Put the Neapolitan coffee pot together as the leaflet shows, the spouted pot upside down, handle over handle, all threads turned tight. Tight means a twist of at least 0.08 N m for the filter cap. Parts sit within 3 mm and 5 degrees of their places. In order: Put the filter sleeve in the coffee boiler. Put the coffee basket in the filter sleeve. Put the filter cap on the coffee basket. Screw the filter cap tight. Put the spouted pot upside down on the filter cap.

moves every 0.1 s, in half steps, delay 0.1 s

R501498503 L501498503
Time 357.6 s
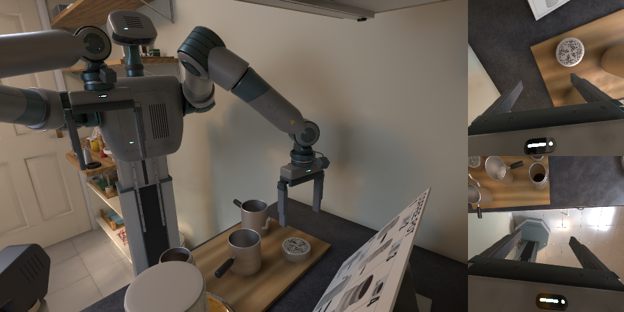C518 R424552407500600500414500448128e351498367 L546611429500600500415500448128e481489432

R504502499 L508496503
R511510493500498500472 L518494502499498502500
R528524480 L539488499500496506500
R547542464500494500500 L563480497500494511500
R564558451500494500500 L583470494500492513500
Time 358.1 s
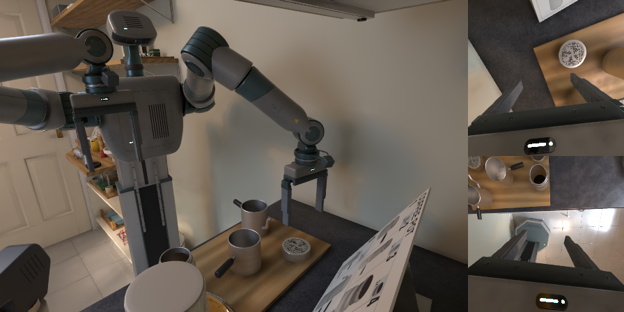C518 R426554405500600501415501447100e352499366 L550610429498600500415499447128e483489433

R577572440500492500500 L594464491500490513500
R581578434498492499500e555558488 L588458485498490512500
R582584432498490499500e557556491 L578452479495488509500
R580586431498490499500e558556493 L564450476494486504500
R579588433498490499500e557556495 L550450473494486500500
